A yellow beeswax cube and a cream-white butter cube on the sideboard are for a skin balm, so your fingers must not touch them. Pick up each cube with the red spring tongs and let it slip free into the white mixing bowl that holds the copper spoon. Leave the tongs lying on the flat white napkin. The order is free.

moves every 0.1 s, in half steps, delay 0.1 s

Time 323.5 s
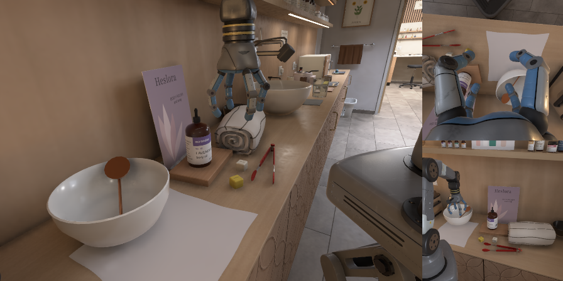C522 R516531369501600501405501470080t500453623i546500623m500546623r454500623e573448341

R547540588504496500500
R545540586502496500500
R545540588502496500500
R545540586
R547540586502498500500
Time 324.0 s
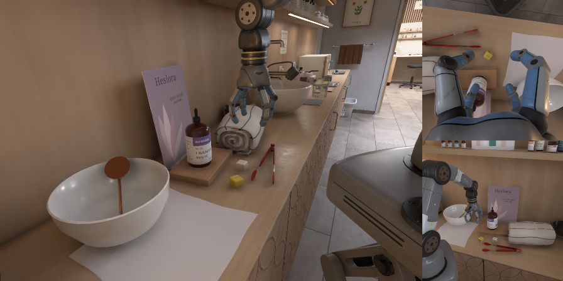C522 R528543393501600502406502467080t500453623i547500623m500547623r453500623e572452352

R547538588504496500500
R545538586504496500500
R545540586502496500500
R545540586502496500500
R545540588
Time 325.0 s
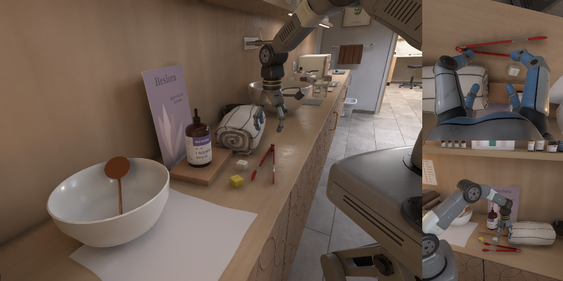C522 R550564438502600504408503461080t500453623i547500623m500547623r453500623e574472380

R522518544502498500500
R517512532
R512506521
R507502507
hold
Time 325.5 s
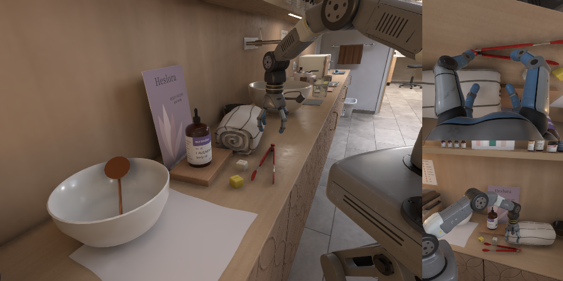C522 R555569448502600504408503460080t500453623i547500623m500547623r453500623e576482387

hold
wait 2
R502496498
R504494498
hold
hold
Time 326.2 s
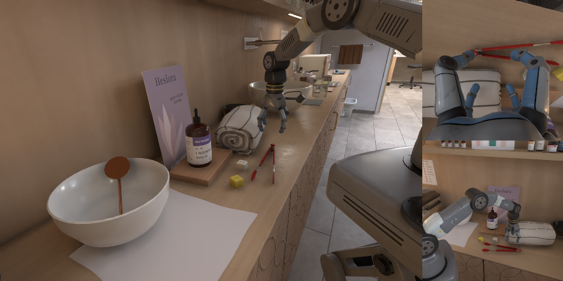C522 R555569447502600505408504460080t500453623i547500623m500547623r453500623e577482387

R502500498
R499512494
R497526488
R496540484
R496550482
R496556480502498500500
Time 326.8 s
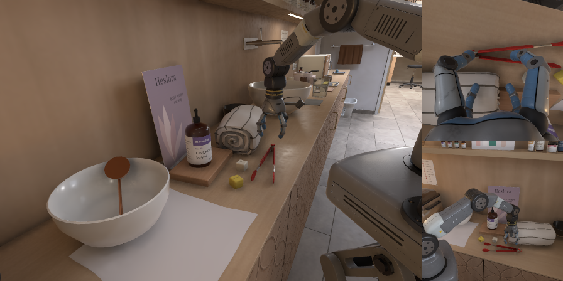C522 R554574445502600504408504460080t500453623i547500623m500547623r453500623e576483387

R496558480
R497554486
R497550490
R499544494
R502536496
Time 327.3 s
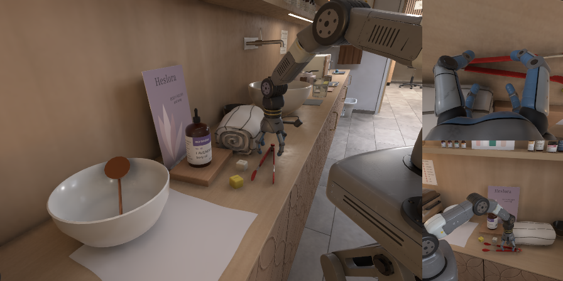C522 R553590442502600505409504459080t500453623i547500623m500547623r453500623e573490389

R502526498
R502518500
hold
hold
hold
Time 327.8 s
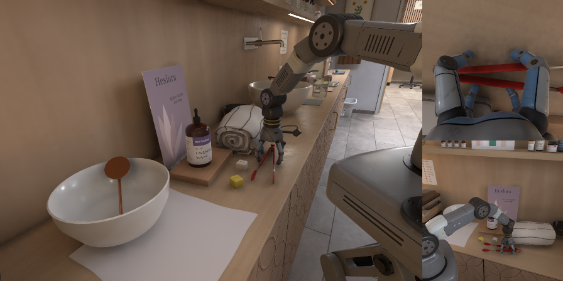C522 R553597441502600505409504459080t500453623i547500623m500547623r453500623e572495390

R502498498
Rt500510500i491500500m500491500r509500500
Rt500516500i486500500m500486500r514500500
Rr514500500
Rm500493500
Ri496500500m500493500
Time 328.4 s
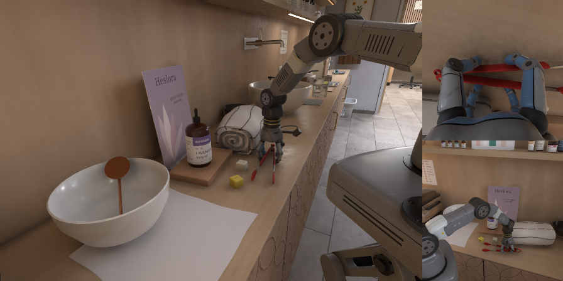C522 R553597441502600505409504459055t500468623i536500623m500537623r467500623e572495390

Ri494500500m500490499
Ri491500499m500487498
Ri489500498m500486497
Ri489500498
Ri492500498m500492497
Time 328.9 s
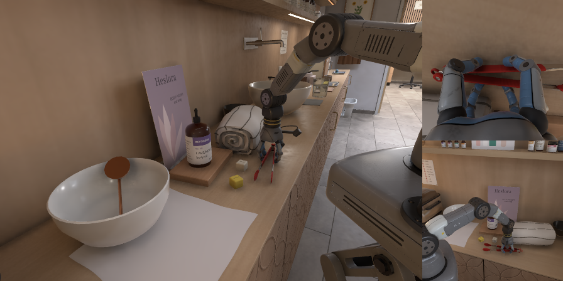C522 R553597441502600505409504459047t500469623i531500623m500529623r468500623e572495390

Ri496500498m500497498
hold
hold
R502486496
R499474492
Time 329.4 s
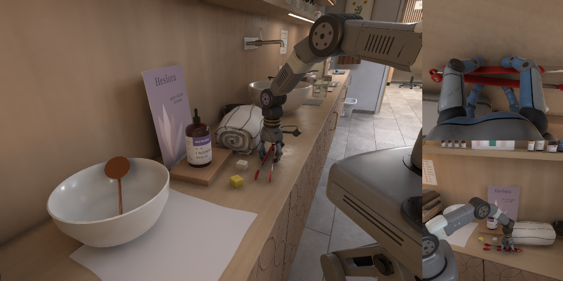C522 R553597441502600505409504459047t500469623i530500622m500529622r468500623e572495390

R499462490
R499454486
R496450484
R496452482
R496454478
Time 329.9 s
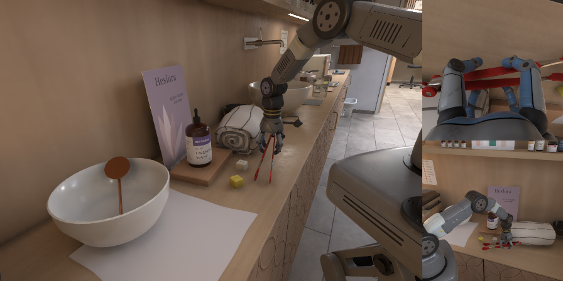C522 R551585438502600506409504459047t500469623i530500622m500529622r468500623e573484386

R494454477
R491456473
R491458471
R491460469
R491462467
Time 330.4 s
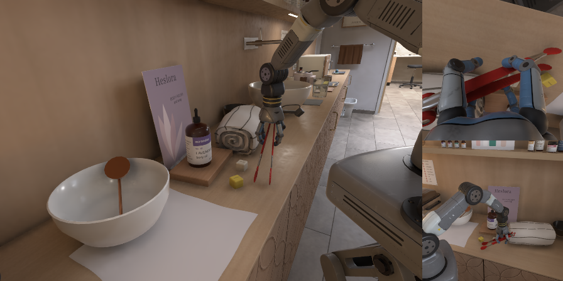C522 R549575432502600506409504459047t500469623i530500622m500529622r468500623e572475382

R493462469
R493458473
R496454480
R498454484498500502500
R500462464494500503500
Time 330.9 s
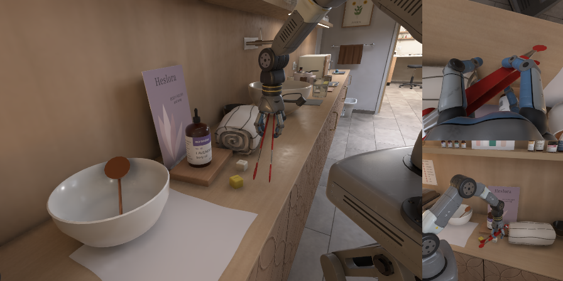C522 R547564425502600506409504459047t500469623i530500622m500529622r468500623e573466375

R502474441492502503500
R496478438492514503500
R487480449492528505500
R485484467492536505500
R484486483492538503500
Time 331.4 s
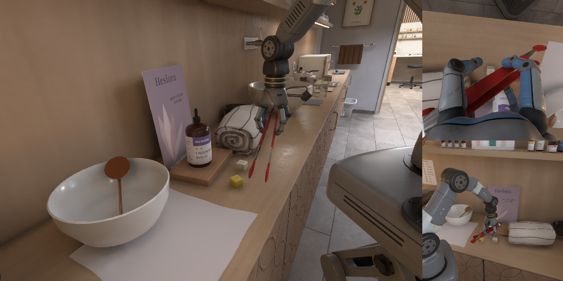C522 R544558412499600500404499472047t500469623i530500622m500529622r468500623e575459367

R483486492494538503500
R483488496496538504500
R486490499496536504500
R486492501496534504500
R488492501496530502500
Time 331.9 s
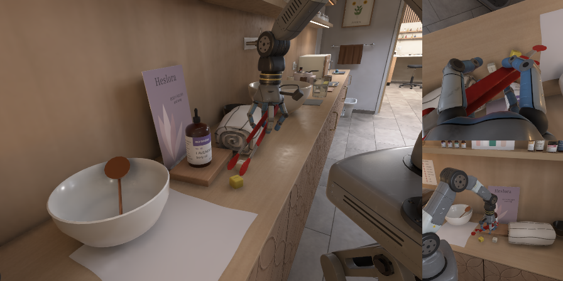C522 R539556410496600497400496507047t500469623i530500622m500529622r468500623e574459366

R490492501498524502500
R494494501500518502500
R496496500500512502500
R500496500498506502500
R502496500
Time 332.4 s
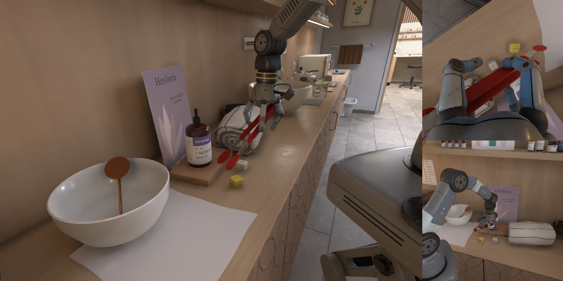C522 R537555411494600497403495525047t500469623i530500622m500529622r468500623e573459366

R504496500500500500500
hold
hold
R508504503
R517510510500498500500
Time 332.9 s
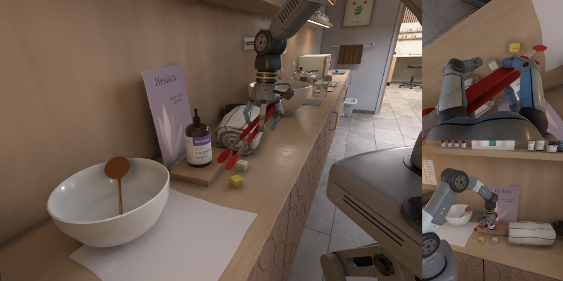C522 R537556412494600496403495526047t500469623i530500622m500529622r468500623e573459367

R526516516500496500500
R530522519500496502500
R530528519500496502500
R528530517502496500500
R517534510502496500500
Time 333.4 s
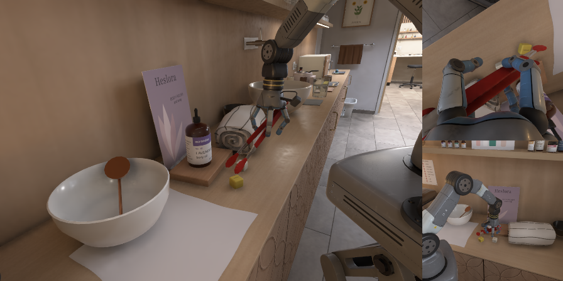C522 R543562416493600496403495522047t500469623i530500622m500529622r468500623e574462371

R508536503
R502532500
R502526498
R502518498
R502512498
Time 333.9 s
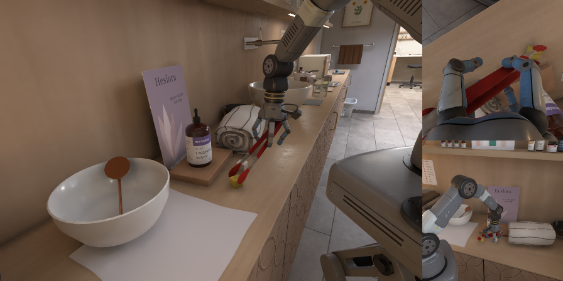C522 R545571417494600496402495521047t500469623i530500622m500529622r468500623e573467375

hold
hold
hold
Ri492500502m500492502
hold
hold
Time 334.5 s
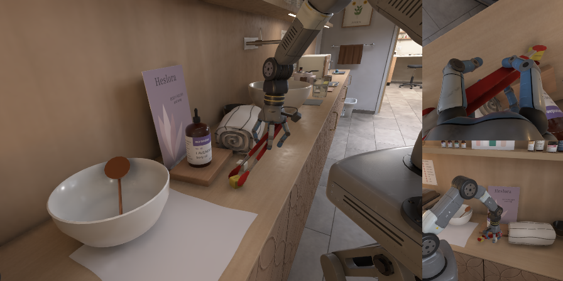C522 R545572417494600496402495521047t500469623i530500623m500529623r468500623e573468376

hold
Rm501495499
Rm501495498
Rm501495498
hold
hold
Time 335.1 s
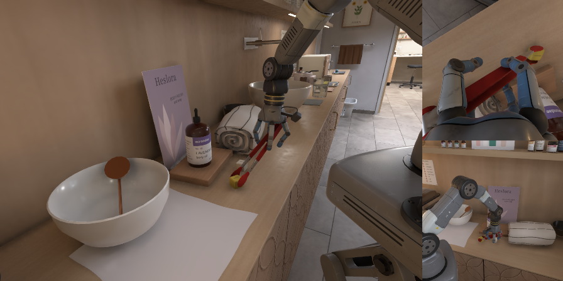C522 R545572417494600496402495521045t500469623i528500626m500527625r468500623e573468376

Ri489500500m500490500
Ri491500500m500492501
hold
hold
hold
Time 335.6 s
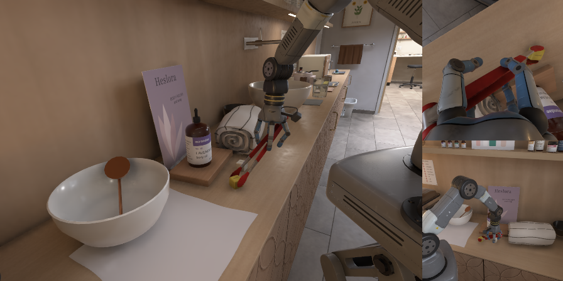C522 R545572417494600496402495521045t500469623i527500628m500527628r468500623e573468376

Rm500492498
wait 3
Ri485500496m500484496
Ri486500497m500485497
hold
hold
Ri485500496m500487496
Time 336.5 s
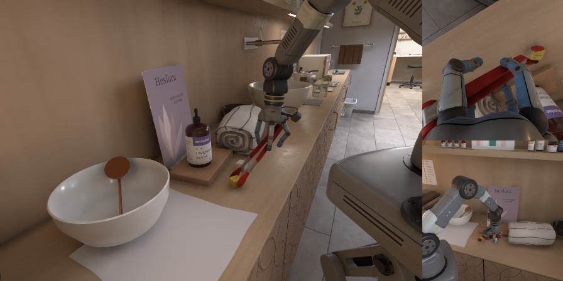C522 R545572417494600496402495521044t500469623i527500628m500526629r468500623e573468376

hold
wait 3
R502480500
R502460498498500500500
R497434494
R489416491500502500500
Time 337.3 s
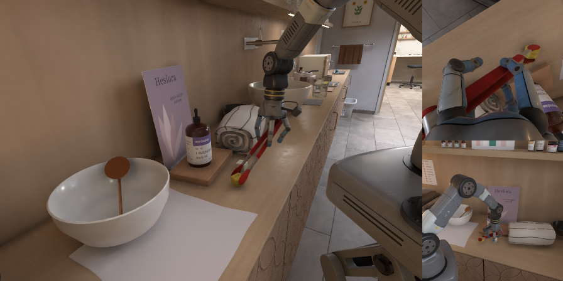C522 R544567417494600496402495521044t500469623i527500628m500526629r468500623e573466375

R477406486500504500500
R464404481500504500500
R453406476500506500500
R447410473500506500500
R447412473498506500500
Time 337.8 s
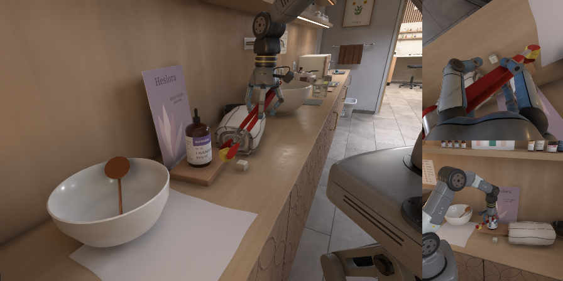C522 R535542413495600497403496525044t500469623i527500628m500526629r468500623e575457364

R447414473498506500500
R443416467500506500500
R438422462500508500500
R431434455500508500500
R426448447500508500500
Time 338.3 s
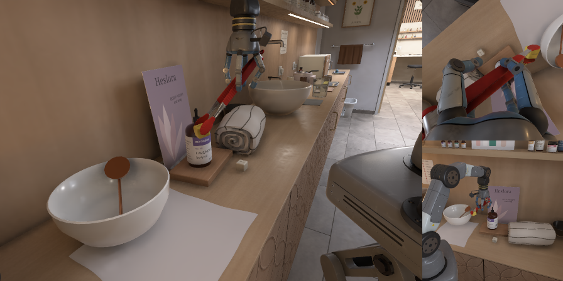C522 R518521404496600498405497532044t500469623i527500628m500526629r468500623e570455358

R424466439500510502500
R423484435498510502500
R423498433498510500500
R425510431500510500500
R431520434500510500500
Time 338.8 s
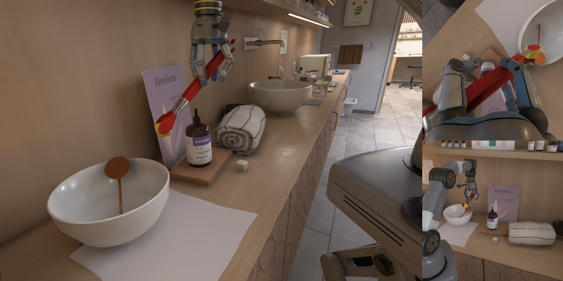C522 R497516388496600498408497540044t500469623i527500628m500526629r468500623e559460354

R440526440500508500500
R451526449500506502500
R459522456500506502500
R473516467
R482512478498502502500
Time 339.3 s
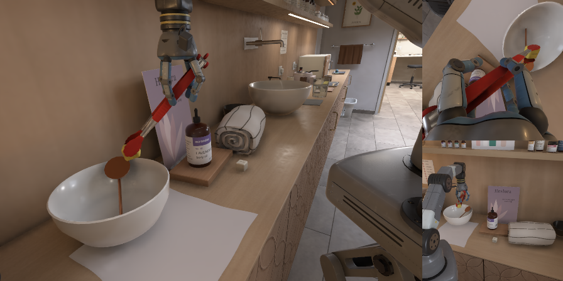C522 R482523373497600499412498547044t500469623i527500628m500526629r468500623e548469349

R491504489498502502500
hold
R504496498
hold
hold
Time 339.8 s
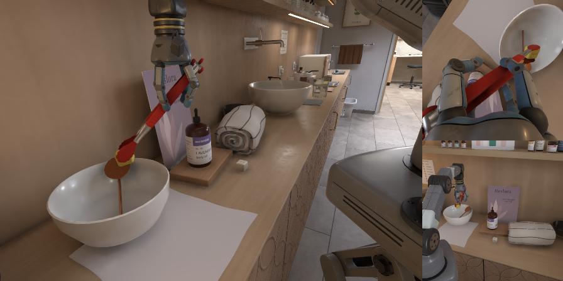C522 R480525371497600498412498547044t500469623i527500628m500526629r468500623e546471348

R502516496502504500500
R501540492502506498500
R503560488502510498500
R503572488502512496500
R503576488502512496500
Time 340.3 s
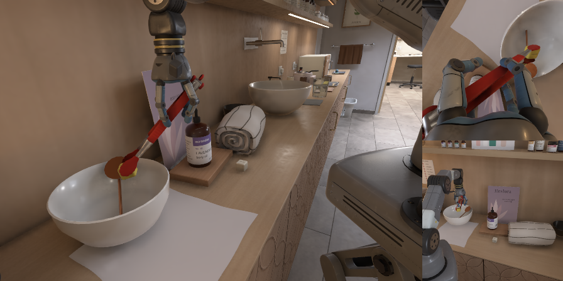C522 R480535370499600500415499552044t500469623i527500628m500526629r468500623e546472347

R501576488502512496500
R501564488502512498500
R501550490500510498500
R503536492500506498500
R503524494500504500500
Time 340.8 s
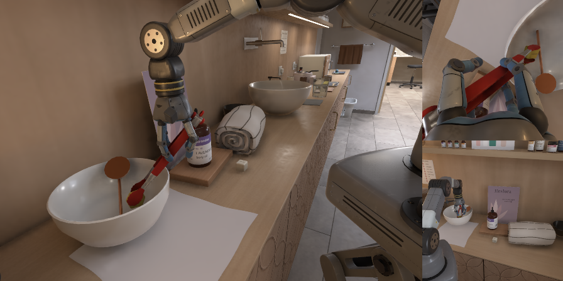C522 R479553367503600501421502561044t500469623i527500628m500526629r468500623e542477347

R504512496
hold
hold
hold
R502496500
R502496500500500500500i489500497m500490497
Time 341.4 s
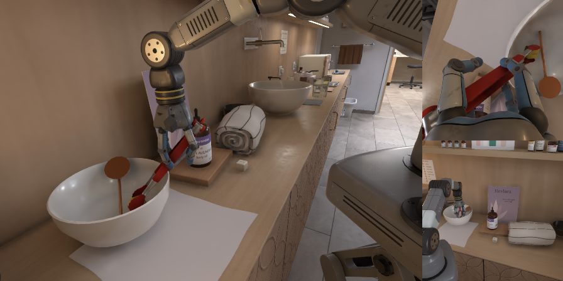C522 R480556367503600501421502562044t500469623i527500628m500526629r468500623e541479346

Ri496500499m500497499
Rt500499500i501500500m500501500r499500500
Rt500496500i503500499m500503499r496500500
Rt500498500i503500499r498500500
R502494498t500502500m500500499r502500500
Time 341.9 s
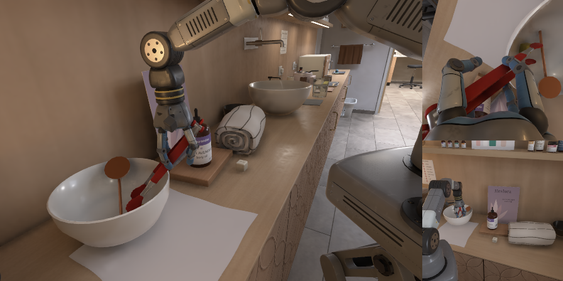C522 R480556367503600501421502562053t500466623i533500628m500533628r466500623e541479347

Rt500505500r505500500
Ri496500499m500496499r505500500
Ri495500499
R504496500i494500499m500495499
Ri494500499m500494499
Ri493500499
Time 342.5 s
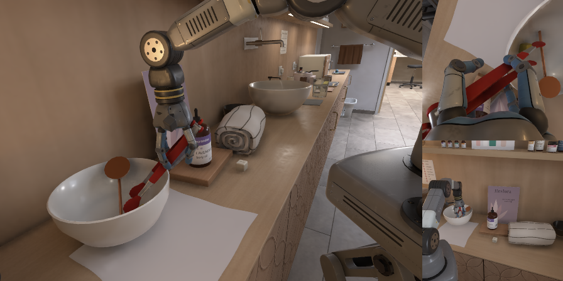C522 R479556367503600501421502562048t500471623i534500628m500533628r471500623e541479346

Rm500494499
Ri493500499m500494499
Ri493500499m500494499
Rm500494499
Rm500494499
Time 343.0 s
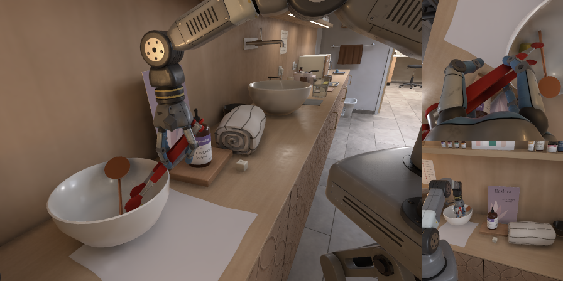C522 R480556367503600501421502562047t500471623i532500628m500532628r471500623e541479347

Ri494500499m500494499
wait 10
Ri495500499
hold
hold
hold
hold
hold
hold
hold
hold
Ri496500499
hold
hold
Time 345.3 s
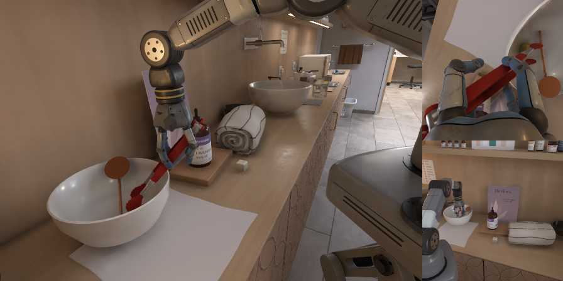C522 R480556367503600501421502562045t500471623i531500628m500530628r471500623e541479347

hold
hold
hold
hold
Rm500496499
hold
hold
Ri495500499
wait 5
Rm500495499
hold
hold
R508474499
R514450501
R524428504500502500500
